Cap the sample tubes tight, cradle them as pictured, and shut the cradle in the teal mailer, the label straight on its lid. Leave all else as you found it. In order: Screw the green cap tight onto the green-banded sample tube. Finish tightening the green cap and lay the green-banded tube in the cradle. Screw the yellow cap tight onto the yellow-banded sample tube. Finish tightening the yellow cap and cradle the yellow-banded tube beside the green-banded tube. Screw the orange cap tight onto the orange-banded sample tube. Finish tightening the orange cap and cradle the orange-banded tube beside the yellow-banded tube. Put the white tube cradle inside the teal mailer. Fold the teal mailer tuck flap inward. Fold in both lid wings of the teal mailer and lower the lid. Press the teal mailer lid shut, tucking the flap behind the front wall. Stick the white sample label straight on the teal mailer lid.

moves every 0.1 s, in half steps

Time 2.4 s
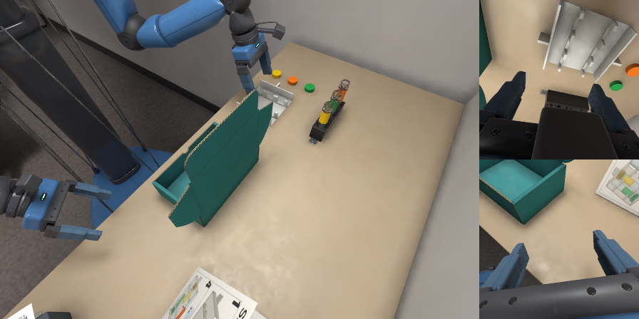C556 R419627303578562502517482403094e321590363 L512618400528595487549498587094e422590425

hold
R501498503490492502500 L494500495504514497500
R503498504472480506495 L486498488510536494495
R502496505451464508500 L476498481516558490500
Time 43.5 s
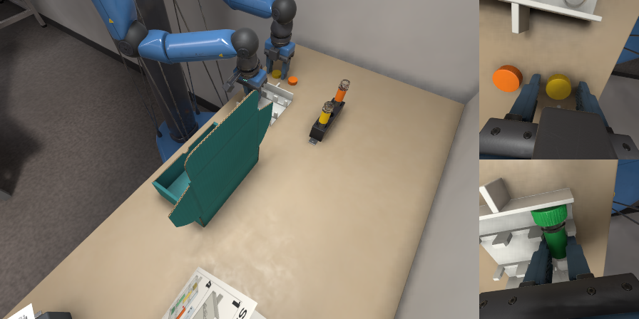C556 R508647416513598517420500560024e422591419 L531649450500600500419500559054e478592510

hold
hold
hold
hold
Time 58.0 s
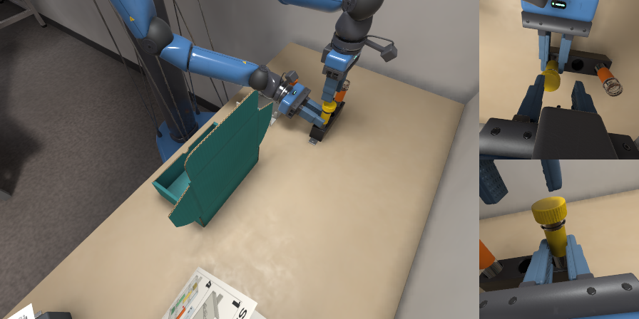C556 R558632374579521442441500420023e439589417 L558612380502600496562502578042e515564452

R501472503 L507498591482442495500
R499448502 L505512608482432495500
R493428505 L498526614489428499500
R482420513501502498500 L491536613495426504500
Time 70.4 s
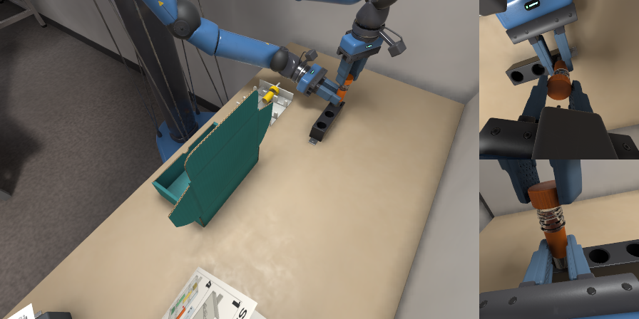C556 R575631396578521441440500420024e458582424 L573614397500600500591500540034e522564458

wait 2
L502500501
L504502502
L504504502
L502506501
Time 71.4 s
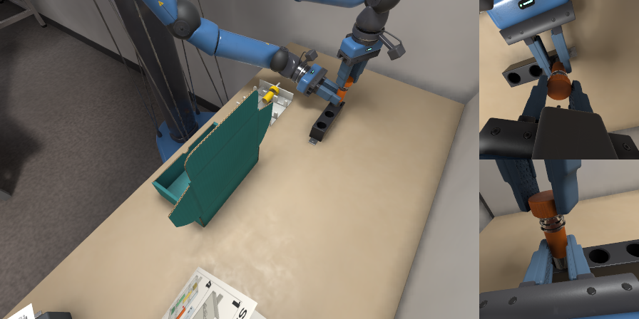C556 R575631396578521441440500420024e458582424 L574617398500600500591500540034e522564458

L498506499
hold
L500502500
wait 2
L500502500501548498500
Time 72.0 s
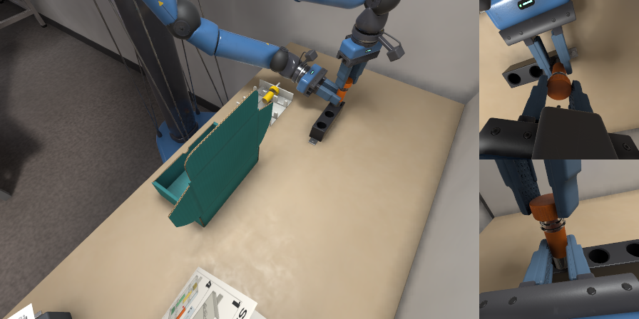C556 R575631396578521441440500420024e459582424 L574617398499600500592501540034e522564458

L500502500501596498500
L500502500500614500500
L500502500498616499500
L500502500499616497500
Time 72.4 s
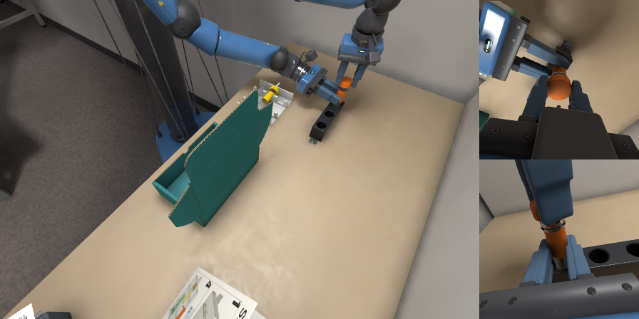C556 R575631396578521441440500420024e459582424 L574618398499600500593501462034e522564458

L500502500501616498500
L500502500500616500500
L500502500498616499500
L500502500498614499500
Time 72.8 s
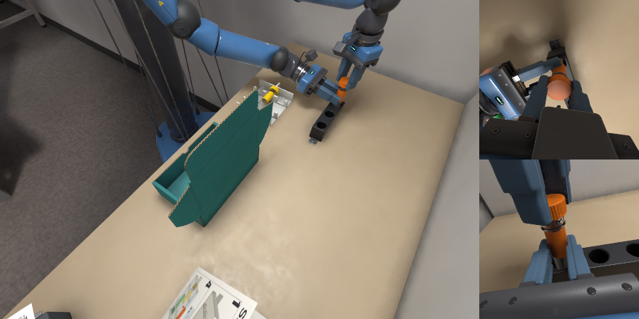C556 R575631396578521441440500420024e459582424 L574618398499600500540500408034e522564458

L500502500501614498500
L500502500501616498500
L500502500500616500500
L500502500500614500500
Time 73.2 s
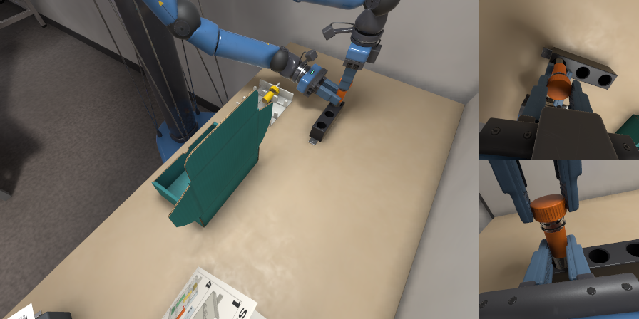C556 R575631396578521441440500420024e459582424 L574618398500600500454500411034e522564458

L500502500500614500500
L500502500500616500500
L500502500498616499500
L500502500500614500500
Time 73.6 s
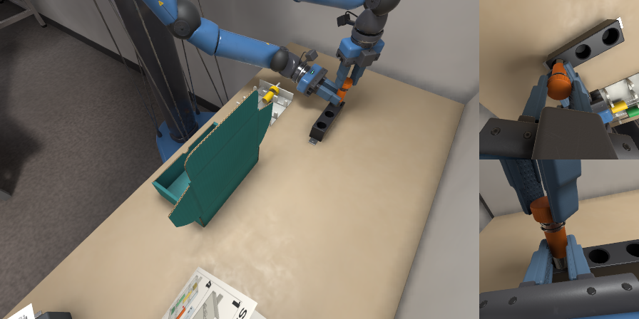C556 R575631396578521441440500420024e459582424 L574618398500600500401500490034e522565459

L500502500500614500500
L500502500500616500500
L498502499501616498500
L498502499501614498500
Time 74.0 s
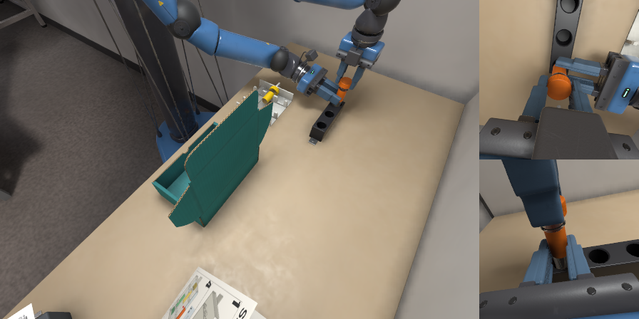C556 R575631396578521441440500420024e459582424 L574618398500600500429500571034e522564458

L500502500500614500500
L500502500500616500500
L500502500500616500500
L500502500501614498500
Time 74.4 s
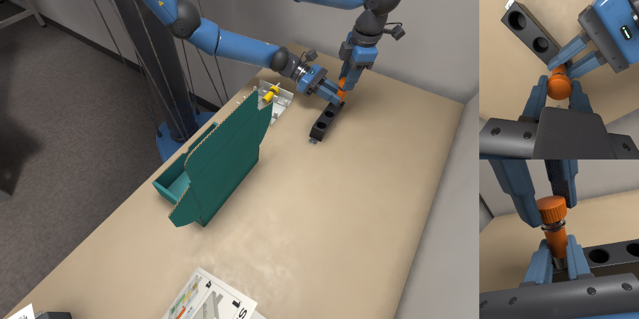C556 R575631396578521441440500420024e459582424 L574618398499600500499500600034e522564458

L500502500501606498510
L500502500500566500508
hold
hold
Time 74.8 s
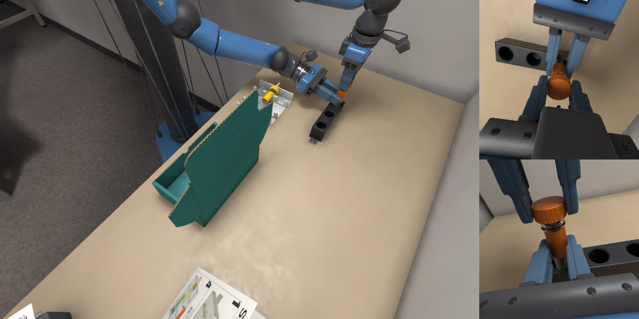C556 R575631396578521441440500420024e459582424 L574618398499600500557501582034e522564458

L500502500501500498500
hold
L497498501500492500500
L499498502500450500500
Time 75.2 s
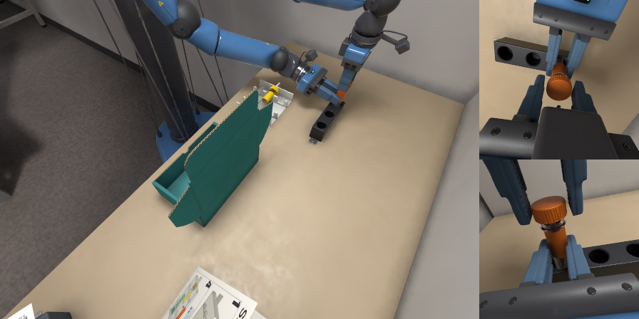C556 R575631396578521441440500420024e458582424 L574619398500600500557500582042e522564458

L500498500500406500500
L500498500500388500500
L500500500500386500500
L500500500500384500500
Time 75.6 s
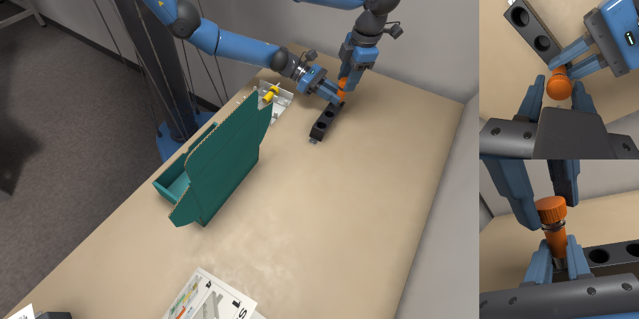C556 R575631396578521441440500420024e458582424 L574618398500600500491500600042e522564458

L500500500500384500500
L499498502500386500500
L497498501500384500500
L498500499500384500500
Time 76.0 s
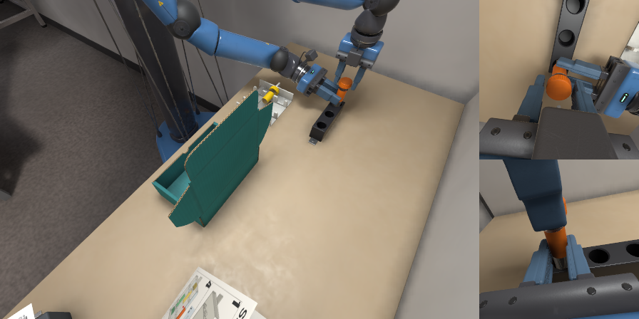C556 R575631396578521441440500420024e458582424 L574618398500600499411500546042e522565459

L500500500502384501500
L500498500502386501500
L500498500500386500500
L500500500500384500500
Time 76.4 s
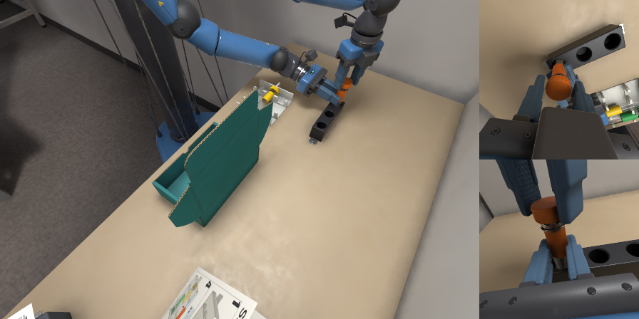C556 R575631396578521441440500420024e458582424 L574618398500600500404500471042e522564458

L500500500500384500500
L500500500500384500500
L500500500500386500500
L500498500500386500500
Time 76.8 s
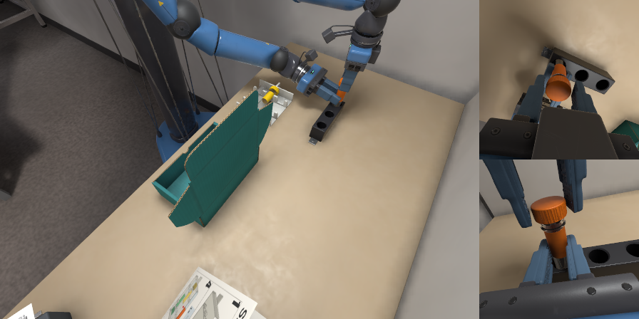C556 R575631396578521441440500420024e458582424 L574619398500600500473500404042e522564458

L497498501500384500500
L497500501500384500500
L500500500500394500482
L500498500500434500500
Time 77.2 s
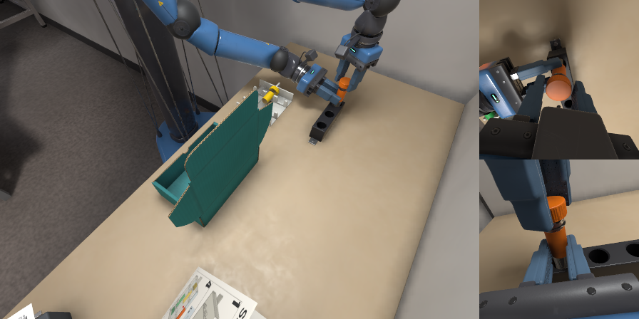C556 R575631396578521441440500420024e458582424 L574619398500600500556500417042e522564458

hold
hold
L500500500500500500500
hold
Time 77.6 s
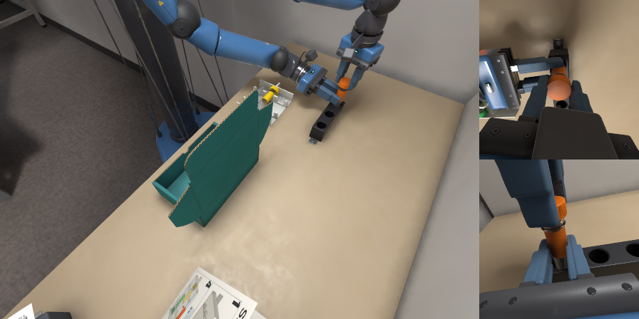C556 R575631396578521441440500420024e459582424 L574618398500600500564500423034e522564458

L500500500500508500500
L500500500500550500500
L500500500498592499500
L500500500498610499500
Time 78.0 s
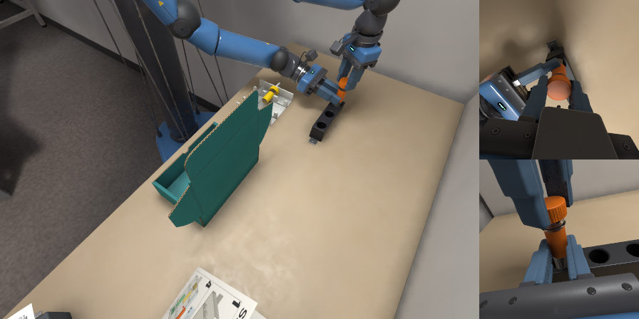C556 R575631396578521441440500420024e459582424 L574618398500600500521500402034e522565459

L500500500500614500500
L500500500500616500500
L500500500501616498500
L500500500501616498500
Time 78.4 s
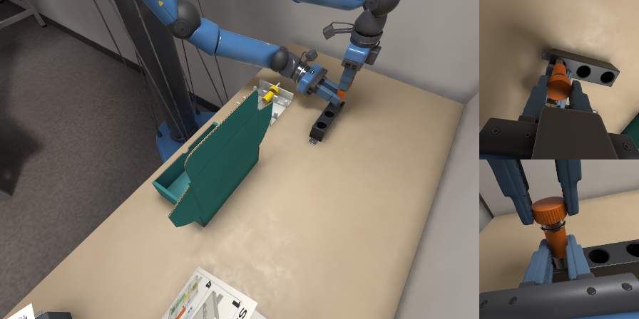C556 R575631396578521441440500420024e459582424 L574619398500600500437500422034e522565459

L500500500500616500500
L500500500500616500500
L500500500501614498500
L500500500501614498500
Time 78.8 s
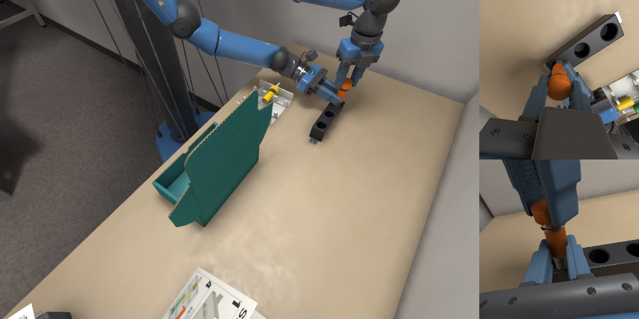C556 R575631396578521441440500420024e459582424 L574619398500600500400500499034e522565459

L500500500501616498500
L500500500501616498500
L500500500501614498500
L500500500500614500500
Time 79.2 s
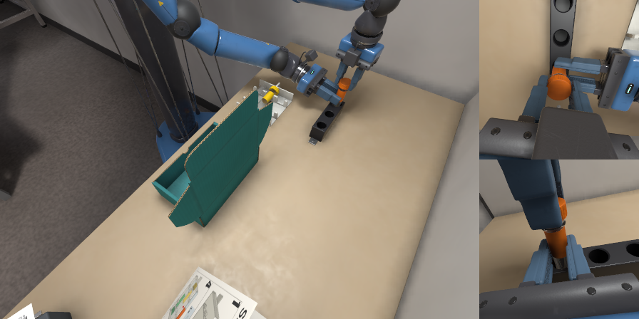C556 R575631396578521441440500420024e459582424 L574619398499600500436500577034e522564458

L500500500500616500500
L500500500499616497500
L500500500499616497500
L499500502500618500500
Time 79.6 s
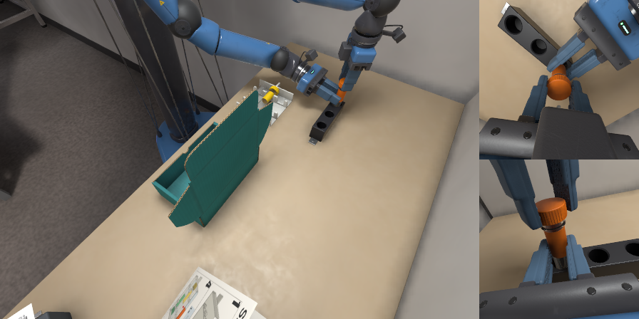C556 R575631396577521440439500421024e459581424 L574619398499600500517500598034e522564459

L500500500501610498500
L501500498499570497500
L500502500500526500500
hold
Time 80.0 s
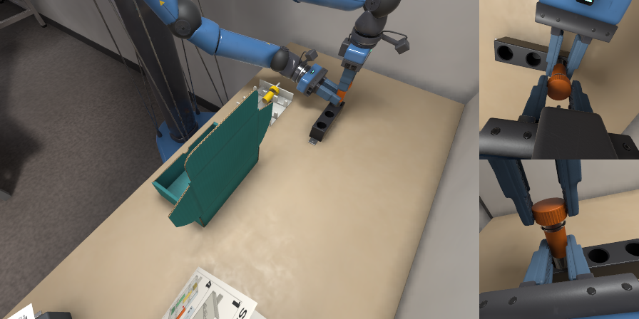C556 R575631396577521440439500421023e459581424 L574619398499600500555500583034e522564458

hold
L500500500499504497510
L500500500499504497508
hold
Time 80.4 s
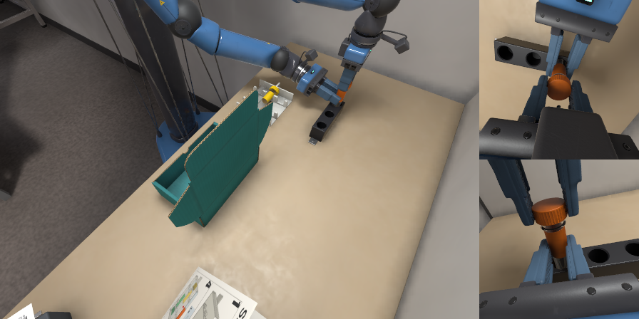C556 R575631396577520440439500421023e459581424 L574619398500600500555500583035e522565458

hold
L500500500500502500500
hold
L500496500
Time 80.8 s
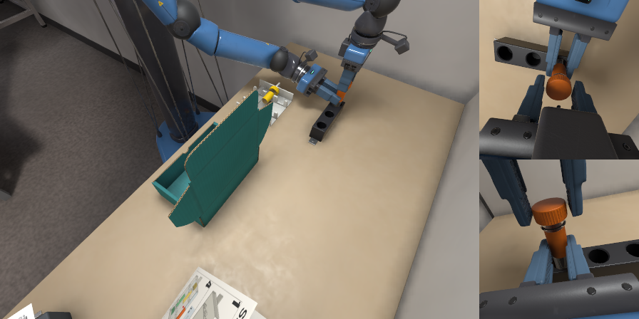C556 R575631396578521441440500420023e458582424 L574619398500600500556500583042e522564458

L499478502
L499460506498496499500
L500460536495474497500
R500496500 L498470569489448494500
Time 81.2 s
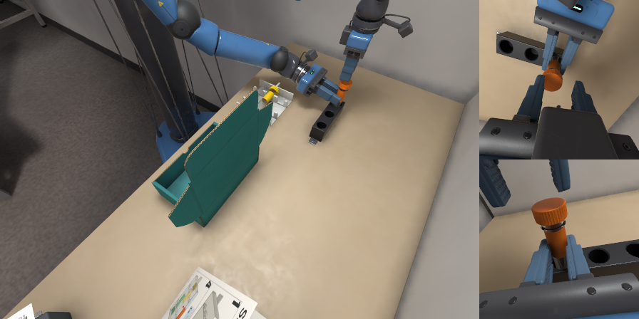C556 R575631396578521441440500420023e458582424 L574612403502600497544502590042e521567461

R500474500 L499486594484432492500
R499448502 L497496602484426492500
R493428505 L489504591488430494500
R481420510501502498500 L483510572490442497500
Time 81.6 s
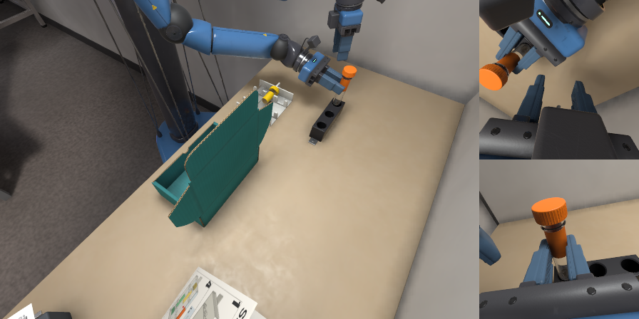C556 R574619397578521441440500420023e453584424 L572611423512599489494512599042e511581478

R448448527510506498500 L484510553494456499500
R417486538523514499500 L487508538497468501500
R412512522547530500500 L483512529499474502500
R420526497572546501500 L475516523501476503500
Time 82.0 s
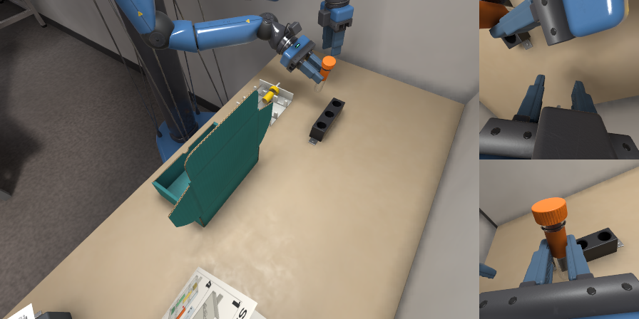C556 R559616402571533438431516429023e439589424 L569613431514598489472515595042e505585486

R429534486580552501500 L463522528500472504500
R431536485583554500500 L449530537501462507500
R430536487585554501500 L431540541501454512500
R429532490584554503500 L417546538502450514492
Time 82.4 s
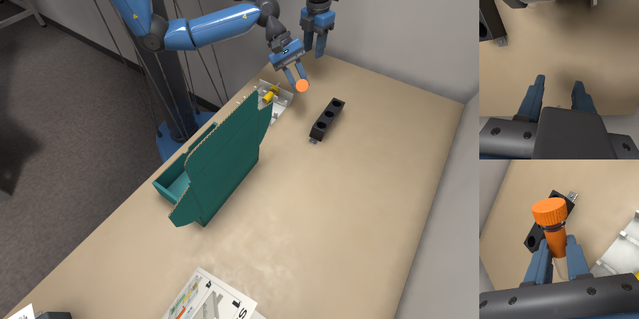C556 R542624400545575452412546489023e436590422 L555621439510599493442511580042e496589493

R431530494584554503500 L417552522506454514500
R436532498583552505500 L424552503509462514488
R445542506581548517500 L445542494507474513500
R458546512576542528500 L466528492504484509500
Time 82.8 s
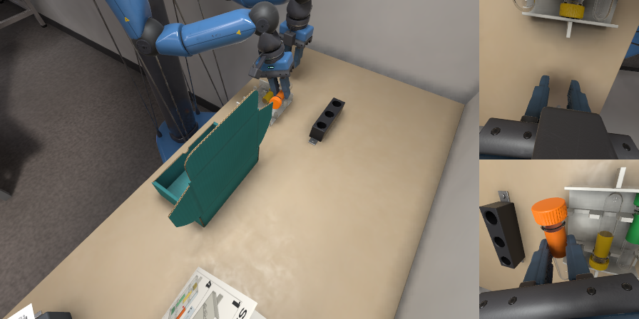C556 R529632401526596493415526546023e435590418 L540631440501600500423501563030e488591498

R475538514558530528500 L485514494503492504500
R485528512541520521500 L496504498
R491514509520510513500
hold
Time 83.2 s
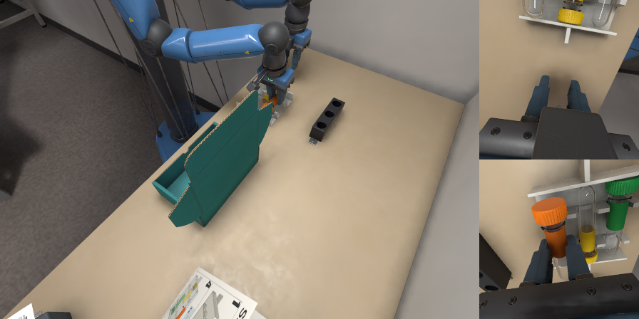C556 R526637403514598515420502560023e440588414 L539632439501600501421500561030e488591498

R498500499
hold
hold
hold
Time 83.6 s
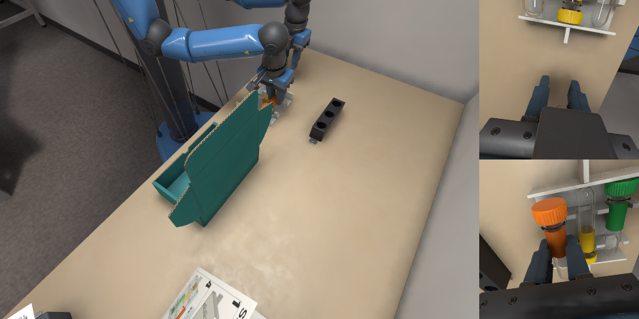C556 R526637403514598515420502560023e441588414 L539632439501600500421500562030e488591498

R500502500502500501500
R498504499504500502500
R498506499
R500508500502500501500
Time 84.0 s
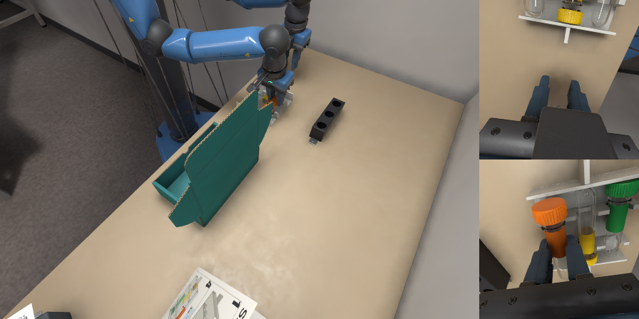C556 R525638403513598517420500560023e441588414 L539632439501600500421500562030e488591498

R500510500
R501510498
R498510499
R500510500
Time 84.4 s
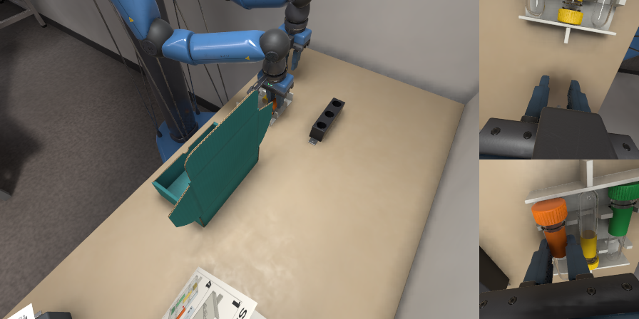C556 R525641403512598517420500560023e441588414 L539632439501600500421500562030e488591498

R500510500
R500510500
R498510499
R500510500
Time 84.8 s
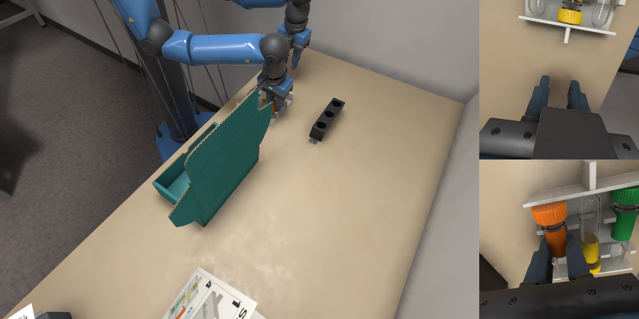C556 R525643402512598517420500560023e441588414 L539632439501600500421500562030e488591498

R500510500
R500510500
R499512502
R499510502
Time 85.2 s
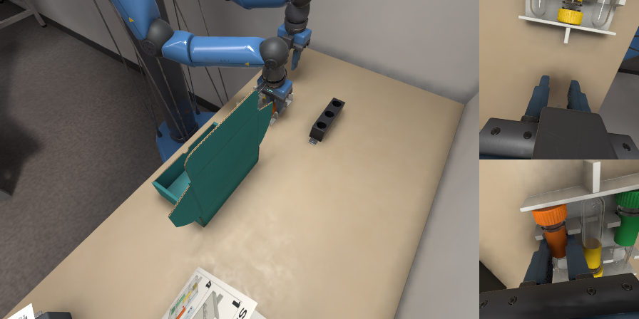C556 R525646403512598517420500560023e441588414 L539632439501600500421500562030e488591498

R500508500
R500506500
hold
hold
R500500500
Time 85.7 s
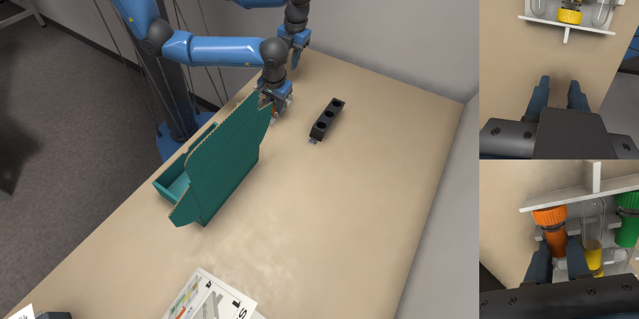C556 R525646403512598517420500560023e441588414 L539632440501600500421500562030e488591498

hold
hold
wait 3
R500500500500500500510
R500500500500500500509
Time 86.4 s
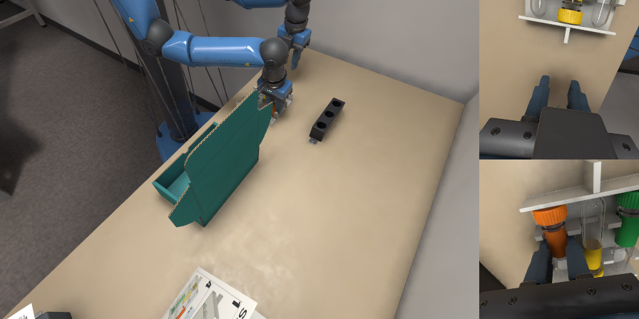C556 R525646403512598517420500560023e441588414 L539632439501600500421500562030e488591498

hold
hold
hold
hold
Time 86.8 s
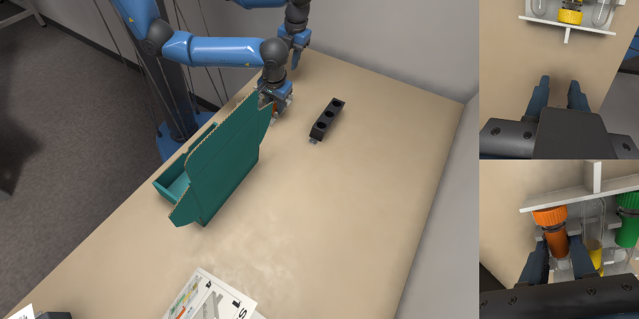C556 R525646403512598517420500560032e441588414 L539632439501600500421500562030e488591498

R500488500 L495502493
R500466500 L483508480
R486452493496500503500 L473514466500498500500
R460452482492500507500 L466518453
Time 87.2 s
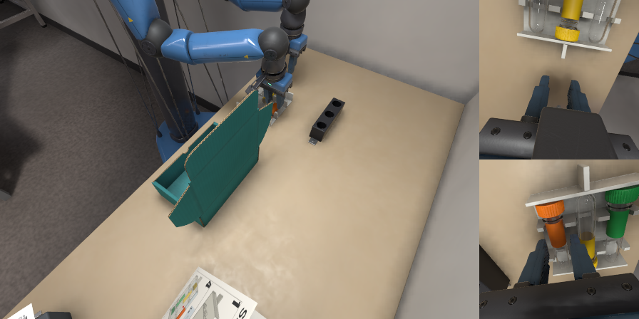C556 R523638401511598515420500560032e440588414 L535635434501600501421500561030e488591497

R435470469486500511500 L466516453499498502500
R416494459482498513500 L473512466
R418506462482498513500 L483506480
R440506473486500511500 L493502492
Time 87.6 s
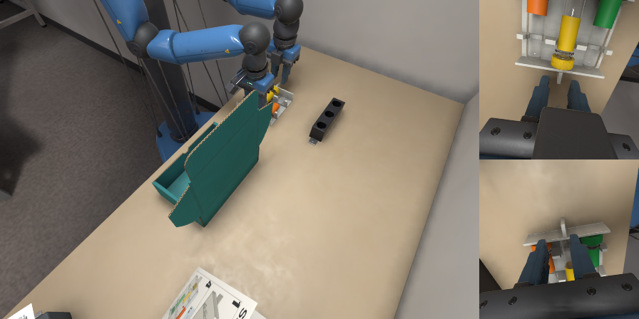C556 R508637394504600504420501560032e431590416 L530637427500600501420500560030e488590494

R465504484492500507500
R487502495
R498502499499500502500
R500500500499500502500
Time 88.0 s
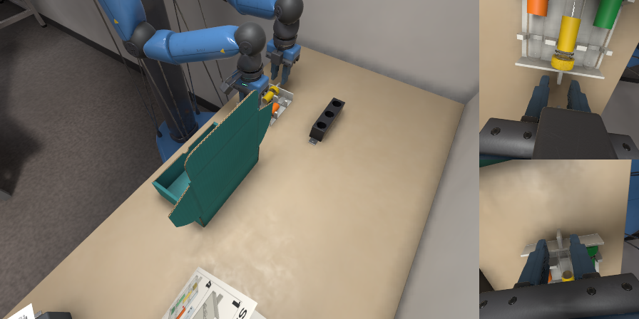C556 R504637392500600500420500560032e428591416 L530637427500600500420500560030e488590494

hold
hold
R501520503 L499520502498498499500
R501542503 L500540504
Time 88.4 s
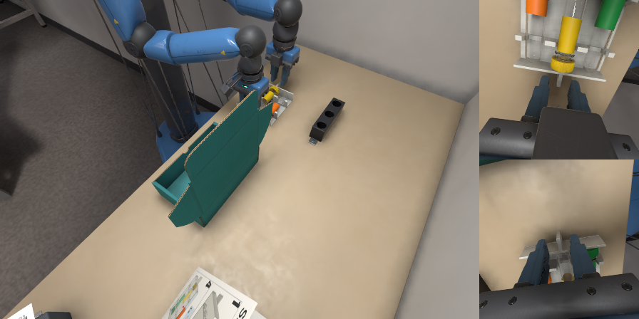C556 R504640392500600500420500560032e428591416 L530640427500600500420500560030e488590495

R502546501 L500546504500498500500
R502538501 L500540500
R500522500 L500522500
hold
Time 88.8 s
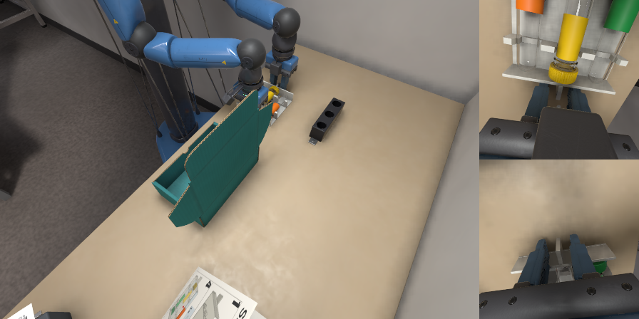C556 R504647392500600500420500560032e428591417 L530647428500600500419500559030e488590495

hold
R500498500500500500468 L500500500500500500470
hold
hold
